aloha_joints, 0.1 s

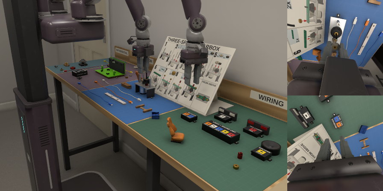R joints 45 52 13 96 0 20 -120, 348 -480 152, -1 0 -100, -97 26 1, 29. L joints -51 54 24 75 1 26 -40, 341 -162 123, 0 -1 -100, -100 1 0, 23. Torso joints 910. Base. Camera -378 -1159 464, 55 76 -36, 81 -58 1
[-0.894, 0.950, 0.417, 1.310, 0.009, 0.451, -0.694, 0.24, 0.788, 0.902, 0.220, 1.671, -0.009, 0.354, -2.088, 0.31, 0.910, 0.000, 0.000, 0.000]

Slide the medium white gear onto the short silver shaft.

[-0.894, 0.966, 0.418, 1.298, 0.009, 0.444, -0.695, 0.19, 0.788, 0.902, 0.220, 1.671, -0.009, 0.354, -2.088, 0.31, 0.910, 0.000, 0.000, 0.000]
